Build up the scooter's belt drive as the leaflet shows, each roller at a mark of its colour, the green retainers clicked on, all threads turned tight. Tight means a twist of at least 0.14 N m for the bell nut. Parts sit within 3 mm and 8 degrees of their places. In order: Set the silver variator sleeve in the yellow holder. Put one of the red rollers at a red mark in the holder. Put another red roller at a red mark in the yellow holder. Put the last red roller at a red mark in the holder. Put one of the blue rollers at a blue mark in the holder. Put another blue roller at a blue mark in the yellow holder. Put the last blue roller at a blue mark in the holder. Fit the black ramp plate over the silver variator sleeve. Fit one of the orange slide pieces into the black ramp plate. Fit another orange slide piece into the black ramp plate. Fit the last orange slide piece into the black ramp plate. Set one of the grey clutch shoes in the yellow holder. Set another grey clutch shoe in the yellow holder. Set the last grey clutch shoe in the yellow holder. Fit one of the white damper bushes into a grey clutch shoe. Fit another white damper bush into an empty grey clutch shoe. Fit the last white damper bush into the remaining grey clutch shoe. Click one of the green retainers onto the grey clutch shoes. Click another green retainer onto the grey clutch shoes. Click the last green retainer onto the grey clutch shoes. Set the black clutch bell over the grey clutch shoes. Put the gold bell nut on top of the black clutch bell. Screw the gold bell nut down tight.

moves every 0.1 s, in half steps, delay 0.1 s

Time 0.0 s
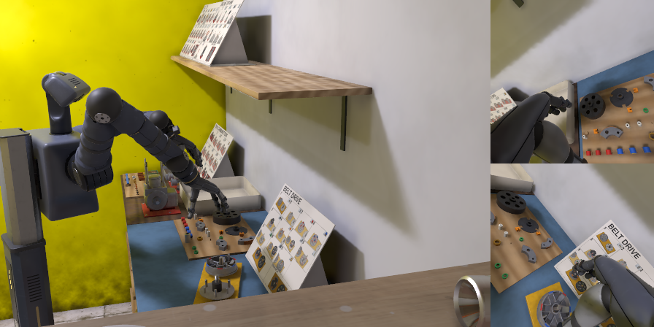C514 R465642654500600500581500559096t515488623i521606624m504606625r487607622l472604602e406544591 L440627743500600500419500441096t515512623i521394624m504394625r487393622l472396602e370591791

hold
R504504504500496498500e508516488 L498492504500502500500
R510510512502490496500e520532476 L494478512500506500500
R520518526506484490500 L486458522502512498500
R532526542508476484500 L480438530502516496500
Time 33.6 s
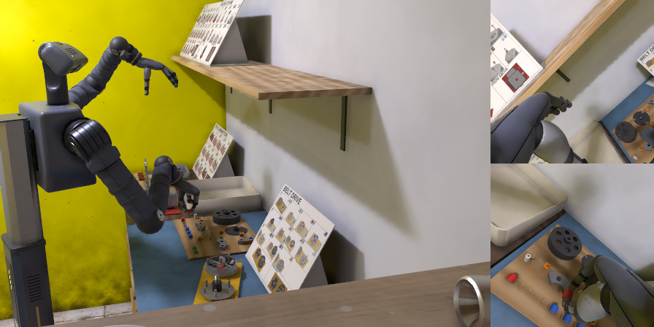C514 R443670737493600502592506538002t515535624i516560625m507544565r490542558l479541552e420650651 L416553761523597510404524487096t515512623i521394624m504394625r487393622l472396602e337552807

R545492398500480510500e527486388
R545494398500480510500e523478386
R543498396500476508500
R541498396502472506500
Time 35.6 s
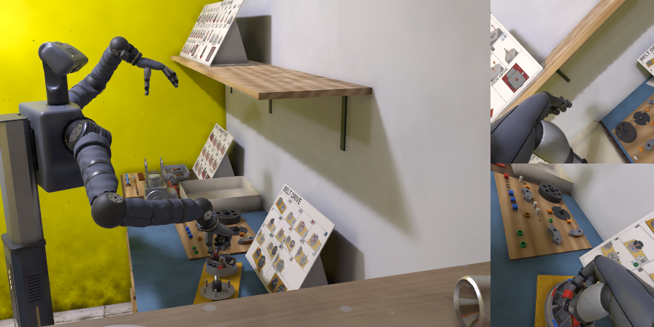C514 R472677650492600505554500584002t515535624i516560625m507544565r490542557l479541552e409611572 L416553761523597510404524487096t515512623i521394624m504394625r487393622l472396602e337552807

hold
hold
hold
R500504500502500498500
R498508500504500498500
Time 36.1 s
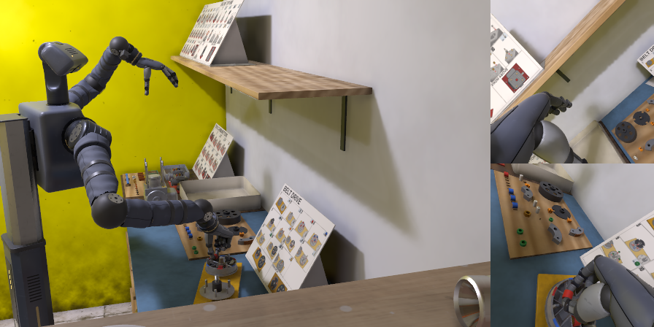C514 R472678650493600505554499584002t515535624i516560625m507544565r490542557l479541552e409611572 L416553761523597510404524487096t515512623i521394624m504394625r487393622l472396602e337552807

R498512500
R500514500
R502516500
R500518500
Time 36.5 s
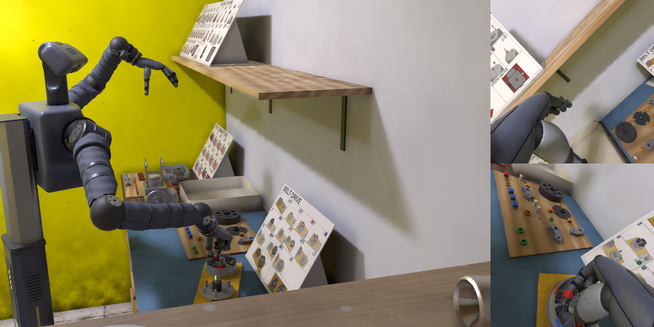C514 R472681650493600507554498584002t515535624i516560625m507544565r490542557l479541552e408613573 L416553760523597510404524487096t515512623i521394624m504394625r487393622l472396602e337552807

R500512500
hold
hold
Rt500505499i500495499
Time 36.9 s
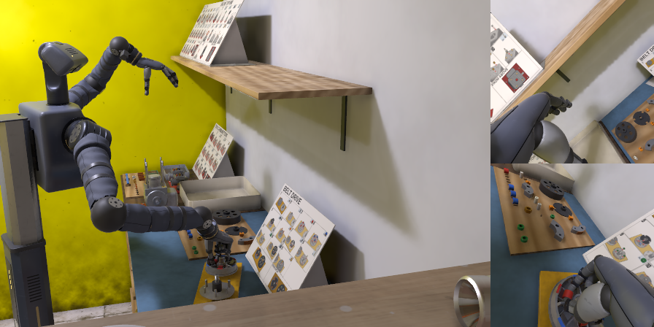C514 R472683650493600507554498584002t515535624i516560625m507544565r490542557l479541552e408614573 L416553761523597510404524487096t515512623i521394624m504394625r487393622l472396602e337552807

Rt500502500i500498500
Rt500499500i500501500
Rt500498500i500502500
Rt500496500i500503500
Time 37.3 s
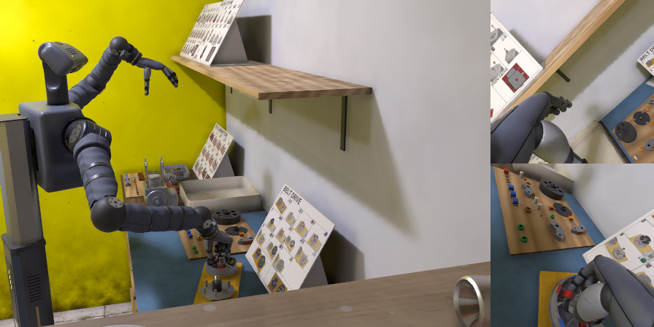C514 R472683650493600507554498584004t515534624i515562626m507544565r490542557l479541552e408614573 L416553761523597510404524487096t515512623i521394624m504394625r487393622l472396602e337552807

hold
Rt500496500
Ri500502499
Rt499496500
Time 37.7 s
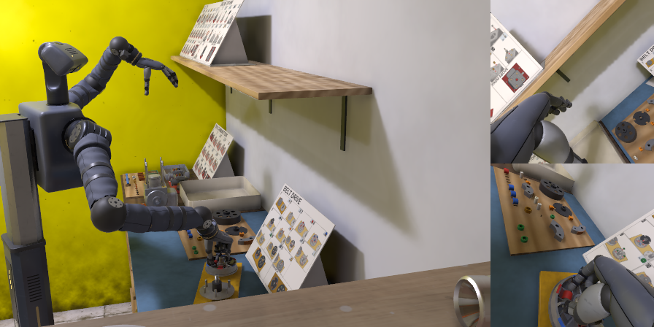C514 R472683650493600507554498584006t516533624i516563625m507544565r490542557l479541552e408614573 L416553761523597510404524487096t515512623i521394624m504394625r487393622l472396602e337552807

hold
R498496498t499492501i499503501m500500502r500499502l500499501
R498478500t499491501i499504501m500498504r500500503l500499504
R498458504t499490501i500502501m500498504r500499504l500499503
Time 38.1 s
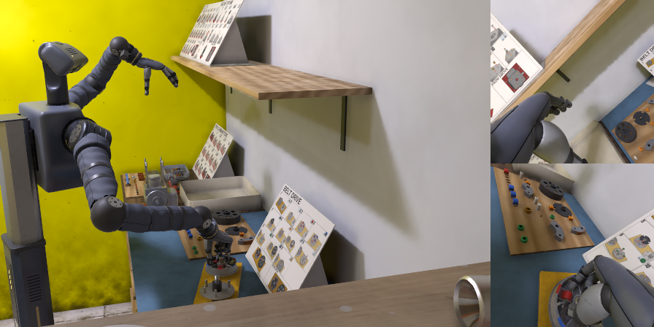C514 R471681650493600507554498584013t515527624i515567625m507544567r490541559l479540554e408613573 L416553761523597510404524487096t515512623i521394624m504394625r487393622l472396602e337552807

R494440526500506502500m500498504
R488434550500512506500t500499500m500500502r500500502l500500502
R481454578500518508500t501503500m499500502r500500502
R477482598500522510500m499500502r500500502
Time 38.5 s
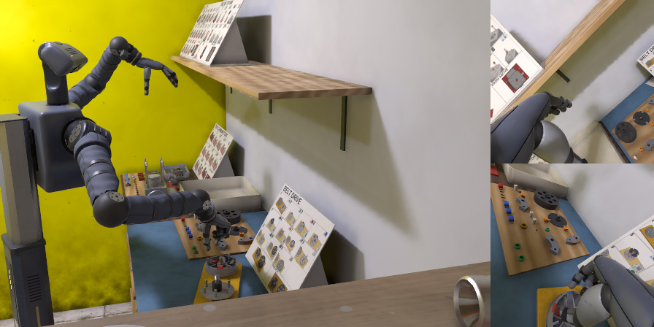C514 R469669660490599507561500579017t515523624i515568626m507542570r490541562l478540557e413610574 L415552760523597510404524487096t515512623i521394624m504394625r487393622l472396602e337552807

R475500608502524510500t500503500m500500502r500500502l500500502e535568556
R473508608502524508500m500501502r500500502e519598574
R471510610502522506500t500501500r500500502
R471508610502520504500m500501502l501500501
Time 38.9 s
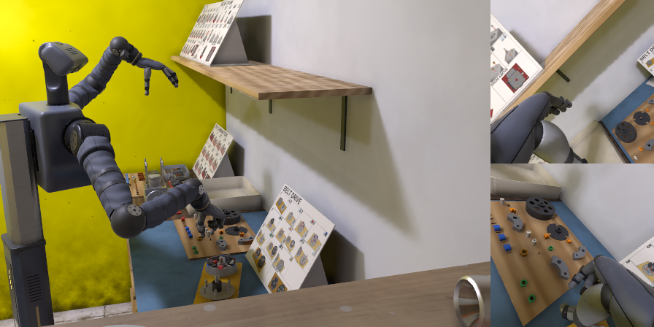C514 R462671684485598510573504568014t515526624i516568626m506543573r490541565l478540559e418628589 L416553760523597510404524487096t515512623i521394624m504394625r487393622l472396602e337552807

R469502610502518504500
R467498608500516502500
R467496608500514500500l500499501
R465494606500514500500
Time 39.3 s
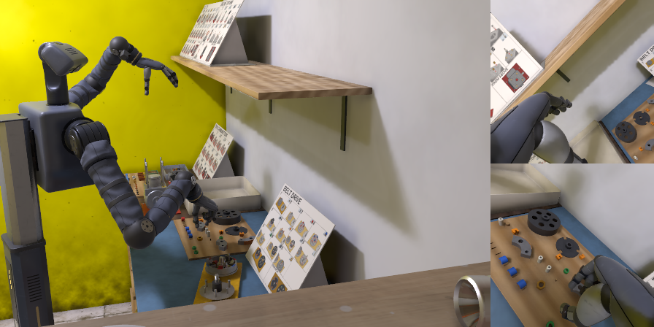C514 R455671708485598512581505558014t515526624i516568626m506543574r490541566l479539559e420644613 L416553761523597510404524487096t515512623i521394624m504394625r487393622l472396602e337552807

R463494606500514500500
R459494606500514498500
R457496604500514498500
R457498602502514498500
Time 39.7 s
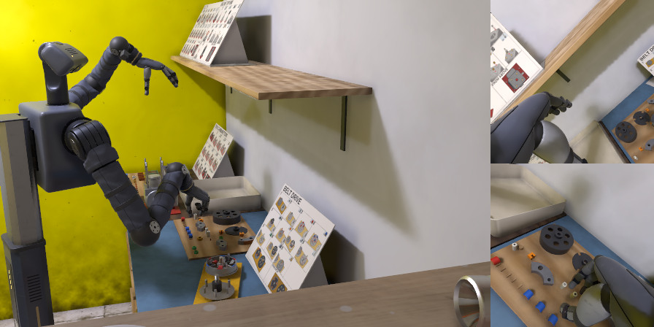C514 R446669732487598514587505549014t515526624i516567626m506543574r490541566l479539560e417651639 L416553761523597510404524487096t515512623i521394624m504394625r487393622l472396602e337552807

R455504602502516498500e487502596
R453512600502516498500e509486586
R455520592504516496500e507484576
R459528582504516496500e485492570
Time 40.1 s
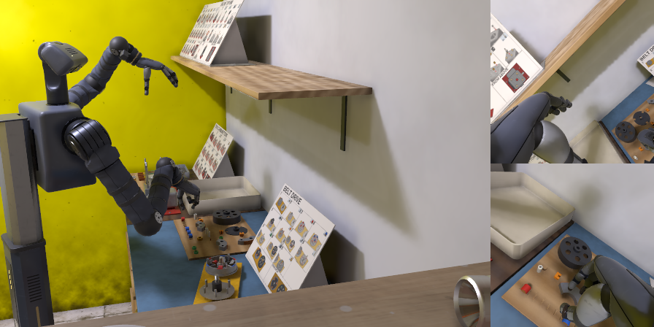C514 R436672753491598517592502538014t515526624i516567626m506543574r490541566l479539560e417650659 L416553761523597510404524487096t515512623i521394624m504394625r487393622l472396602e337552807

R467532564504514498500
R474536546504510498500
R484534524
R494526510
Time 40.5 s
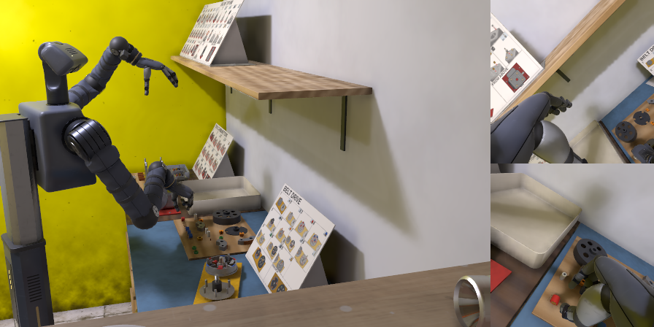C514 R431679764494598519595500531014t515526624i516567626m506543574r490541566l479539560e411650668 L415553761523597510404524487096t515512623i521394624m504394625r487393622l472396602e337552807

R500514502
hold
hold
hold
R498518504500504500500
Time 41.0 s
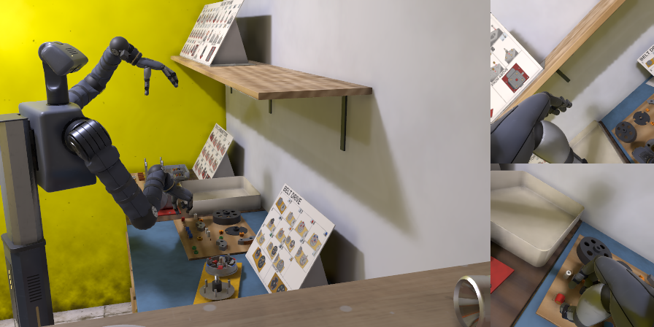C514 R431681765494598520595500531014t515526624i516567626m506543574r490541566l479539560e410650668 L416553761523597510404524487096t515512623i521394624m504394625r487393622l472396602e337552807

R496536508500508500500
R498536506
R500526504
R500514502
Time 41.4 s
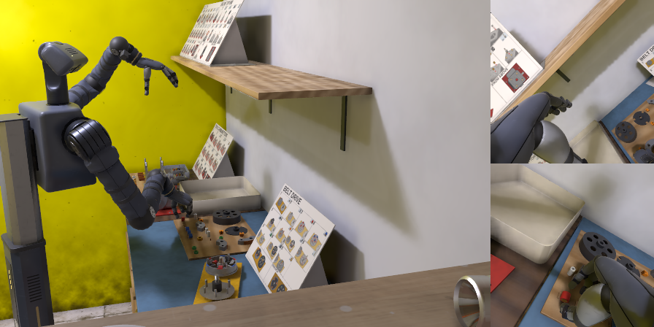C514 R430688766494598520596500528014t515526624i516567626m506543574r490541566l479539560e408651669 L416553761523597510404524487096t515512623i521394624m504394625r487393622l472396602e337552807

hold
hold
Rt500505500i500494500
hold
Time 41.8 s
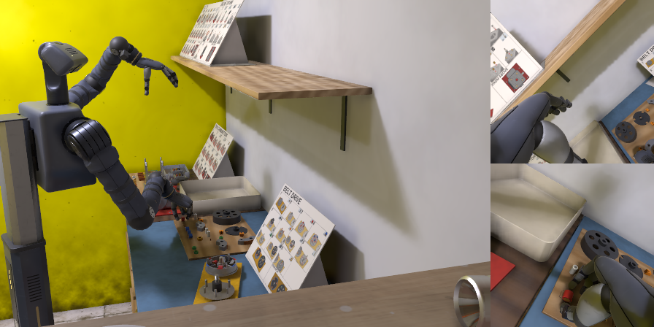C514 R430689766494598520596500528013t515527625i516566626m506543574r490541566l479539560e407651669 L416553761523597510404524487096t515512623i521394624m504394625r487393622l472396602e337552807

Rt500505500i500493500
Rt500505500i501493500
Rt500505500i501493500
Rt500505500i501493500
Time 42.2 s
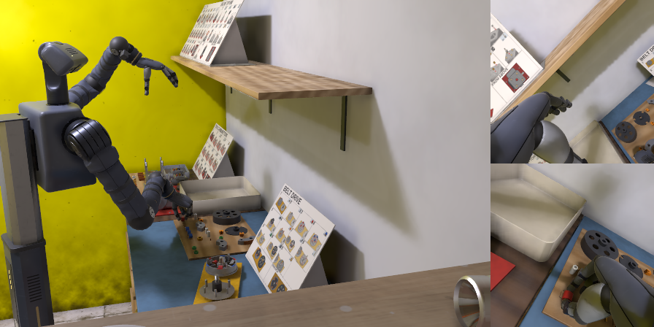C514 R430689766494598520596500528003t515532625i516559627m506543574r490541566l479539560e408651669 L416553761523597510404524487096t515512623i521394624m504394625r487393622l472396602e337552807

Rt500503499i500494498l500500499
Rt500507497i501491496m500500497r500500498l501500498
Rt501508497r500500497l501500497
Rt501512497i502490497m500500497
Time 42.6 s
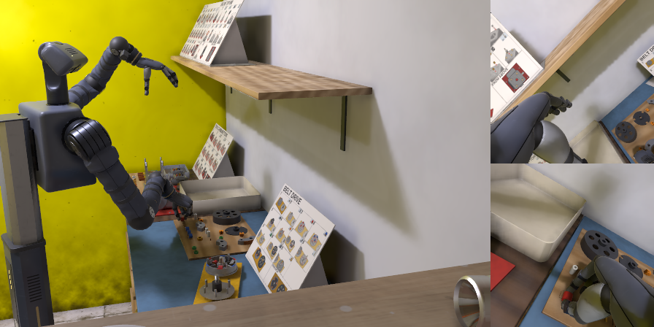C514 R430689766494598520596500528003t515532624i516557626m506543572r490541564l479539558e408651669 L416553761523597510404524487096t515512623i521394624m504394625r487393622l472396602e337552807

Rt501511498m500500497r500500497l501500497
hold
Rm500500497r500500497l500500498
R500496500
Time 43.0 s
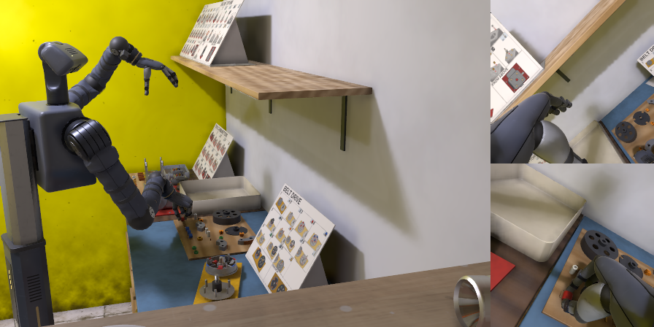C514 R430689766494598520596500528002t515533625i516557626m507543569r490540561l479539555e408651669 L416553761523597510404524487096t515512623i521394624m504394625r487393622l472396602e337552807

R500478498m500500497r500501497l500501498
R504458494500498500500
R516440474498488500500e536492478
R528432450494474498500m500501498r499501499l500501499
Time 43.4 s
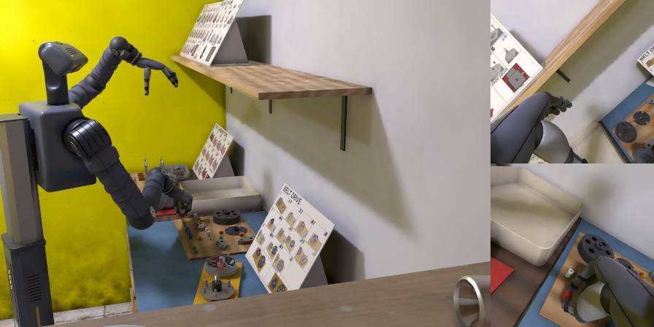C514 R432680764494598519595500531002t515533625i516557626m507543566r491541558l479540553e411650667 L415553761523597510404524487096t515512623i521394624m504394625r487393622l472396602e337552807

R539448426492462496500
R547468412492454496500
R551484404492450496500
R551494402494448494500e563462377
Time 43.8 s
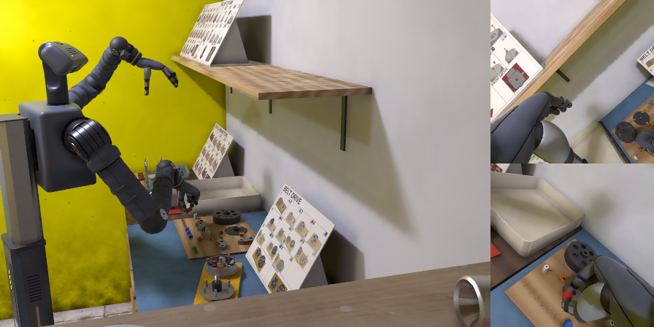C514 R441672745493599511580499560003t515533625i516557626m507544564r490542558l479541553e425647647 L416553761523597510404524487096t515512623i521394624m504394625r487393622l472396602e337552807

R547500400496448494500
R547500400496448496500
R545502398496448498500
R543500398498448498500
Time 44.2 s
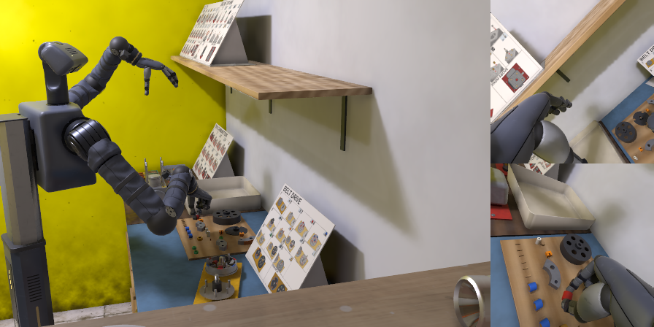C514 R452672723494600505550499586003t515533625i516557626m507544564r490542558l479541553e435634620 L416553761523597510404524487096t515512623i521394624m504394625r487393622l472396602e337552807

R541498396500450498500
R541496396500450500500
R539492396500452500500
R539490396500454500500
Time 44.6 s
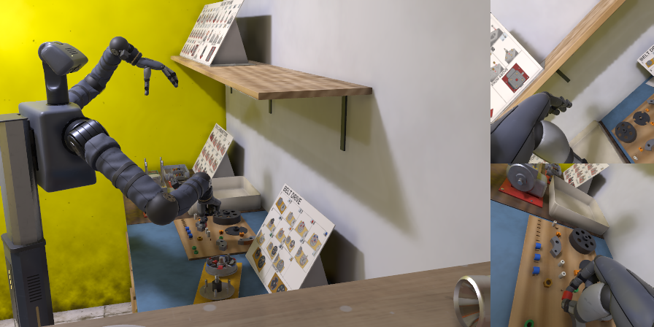C514 R461671700494600502515499599003t515533625i516557626m507544564r490542558l479541553e438617600 L416553761523597510404524487096t515512623i521394624m504394625r487393622l472396602e337552807

R539490396502456500500t502510497
R539488396502458500500
R539488398502460500500
R539488400502462498500
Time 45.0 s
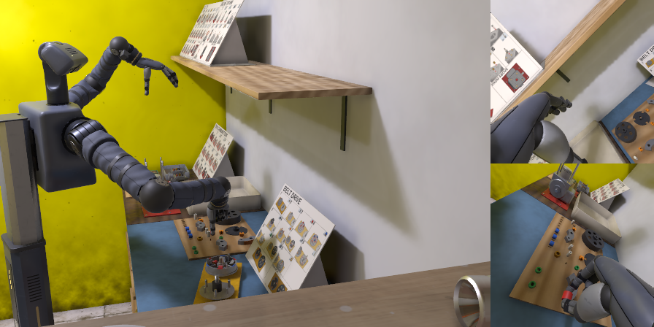C514 R470669677494600502484497599003t515533625i516557626m507544564r490542558l479541553e437605589 L416553761523597510404524487096t515512623i521394624m504394625r487393622l472396602e337552807

R541494400502466496500
R543500402502470494500
R537516412502476494500
R531530430502480496500
